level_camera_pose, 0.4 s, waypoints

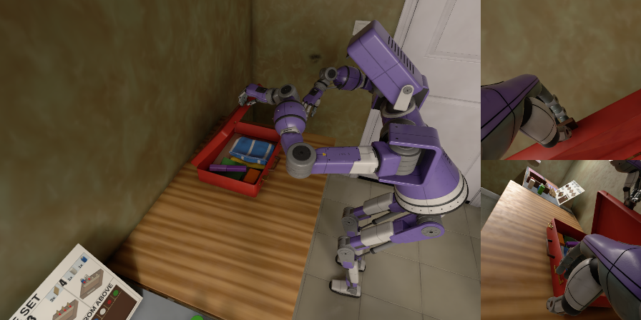R 318 827 1221, -12 98 -12, -73 -17 -66, 40, tips 15 19 125, 21 74 125, 4 74 125, -13 75 122. L 3 651 1089, -48 79 38, 73 60 -32, 3, tips 17 -35 124, 22 -53 125, 4 -53 125, -12 -53 122. Base. Camera 1009, -2 67 74, 100 3 0
R579707555488598488427483434040t500500500i500500500m500500500r500500500 L501663522452579538573560468003t500500500i500500500m500500500r500500500 B500500500

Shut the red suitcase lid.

R580707555487598488427482434040 L510670518446573542568567470000t502489497i500503499m500503499r500501500
